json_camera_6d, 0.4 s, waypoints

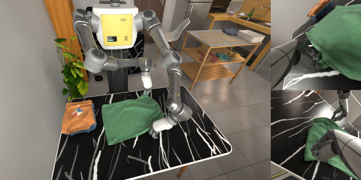R 88 12 985, -10 55 83, 23 82 -52, 0, tips 18 48 132, 27 57 136, 6 52 134, -11 56 132. L 122 264 778, -5 74 68, 97 -12 20, 0, tips 17 -41 135, 26 -56 136, 7 -55 137, -11 -52 132. Base. Camera 1461, 4 -74 -67
{"right": {"position": [0.088, 0.012, 0.985], "rotation": [0.969, -0.134, 0.207, 0.225, 0.823, -0.522], "gripper": 0.000, "thumb": [0.018, 0.048, 0.132], "index": [0.027, 0.057, 0.136], "middle": [0.006, 0.052, 0.134], "ring": [-0.011, 0.056, 0.132]}, "left": {"position": [0.122, 0.264, 0.778], "rotation": [-0.230, -0.665, 0.710, 0.972, -0.123, 0.200], "gripper": 0.000, "thumb": [0.017, -0.041, 0.135], "index": [0.026, -0.056, 0.136], "middle": [0.007, -0.055, 0.137], "ring": [-0.011, -0.052, 0.132]}, "base": [0.000, 0.000, 0.000]}

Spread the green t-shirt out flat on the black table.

{"right": {"position": [0.083, 0.021, 0.991], "rotation": [0.913, -0.255, 0.320, 0.401, 0.712, -0.577], "gripper": 0.000, "thumb": [0.018, 0.047, 0.131], "index": [0.026, 0.054, 0.135], "middle": [0.006, 0.054, 0.135], "ring": [-0.011, 0.056, 0.132]}, "left": {"position": [0.122, 0.265, 0.781], "rotation": [-0.229, -0.666, 0.710, 0.972, -0.123, 0.199], "gripper": 0.000, "thumb": [0.024, -0.088, 0.107], "index": [0.018, -0.028, 0.121], "middle": [0.005, -0.039, 0.127], "ring": [-0.011, -0.052, 0.131]}, "base": [0.000, 0.000, 0.000]}
